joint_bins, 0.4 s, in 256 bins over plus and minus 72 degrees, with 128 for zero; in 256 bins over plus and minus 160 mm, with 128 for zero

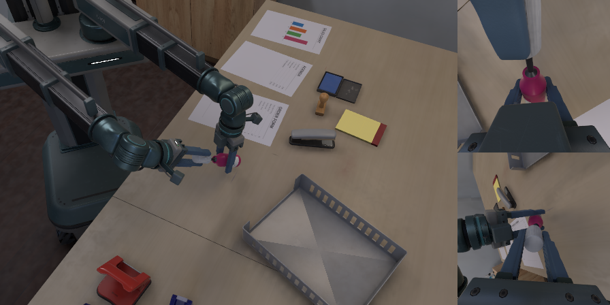R joints -27 157 157 50 -81 -167, 636 335 155, -21 74 -63, 8 -63 -77, 29. L joints 26 90 123 7 -91 -100, 612 407 69, 3 -12 -99, -96 -28 1, 37. Torso joints 567. Camera 1279 150 1009, -58 24 -78, 34 94 3

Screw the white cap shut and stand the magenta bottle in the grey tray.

128 126 126 127 128 128 66 128 128 128 130 128 128 95 128
